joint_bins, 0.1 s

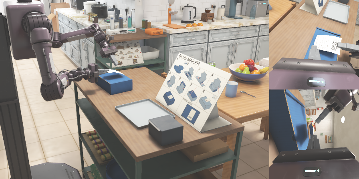R joints 1 24 -67 106 57 -9 -79, 474 -14 983, 98 19 -7, 7 1 100, 0. L joints 39 31 -34 88 -71 -15 43, 562 50 1001, 25 -66 -71, -94 -35 0, 0. Torso joints 821. Base. Camera -98 -1612 1545, 40 84 -38, 90 -43 -1

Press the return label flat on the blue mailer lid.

128 128 128 127 129 129 128 0 128 127 127 127 129 127 128 0 128 128 128 128
